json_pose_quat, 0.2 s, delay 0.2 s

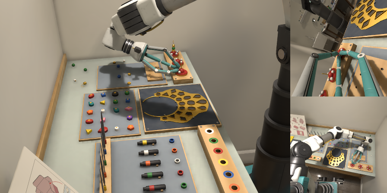R -349 -294 48, 46 81 -37, -18 -32 -93, 6, tips 0 -8 200, 9 5 200, -8 6 200. Base. Camera 787 -716 658, -83 21 -53, 27 96 -4
{"arm": {"position": [-0.349, -0.294, 0.048], "rotation": [0.543, -0.799, 0.212, -0.145], "gripper": 0.006, "thumb": [0.000, -0.008, 0.200], "index": [0.009, 0.005, 0.200], "middle": [-0.008, 0.006, 0.200]}, "base": [0.000, 0.000, 0.000]}

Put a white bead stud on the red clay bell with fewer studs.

{"arm": {"position": [-0.350, -0.294, 0.046], "gripper": 0.003, "index": [0.007, 0.004, 0.200], "middle": [-0.006, 0.005, 0.200]}}
